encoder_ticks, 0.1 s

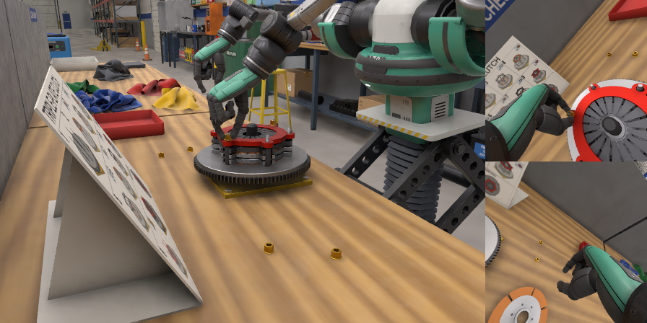R joints 131 85 -118 132 65 -71 59, 453 -290 161, -1 1 -100, 99 -13 -1, 10, tips 15 29 125, 15 64 125, 7 44 75, -10 40 67, -22 39 60. L joints 138 26 -137 112 76 -35 73, 519 42 120, -1 -1 -100, -94 34 1, 1, tips 16 -37 124, 17 -59 125, 7 -45 62, -10 -42 56, -22 -42 51. Torso joints 229. Base. Camera 796 820 342, -35 -88 -32, -93 37 -1
3542,3015,706,3552,2785,1241,2719,10,15,29,125,15,64,125,7,44,75,-10,40,67,-22,39,60,3622,2343,491,3320,2914,1653,2882,1,16,-37,124,17,-59,125,7,-45,62,-10,-42,56,-22,-42,51,229,0,0,2048

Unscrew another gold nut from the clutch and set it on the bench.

3541,3018,705,3558,2776,1228,2743,10,15,29,125,15,64,125,6,44,74,-11,40,66,-21,39,60,3543,2331,600,3311,2852,1408,3132,0,17,-48,120,18,-45,120,7,-45,62,-11,-42,56,-21,-41,51,229,0,0,2048
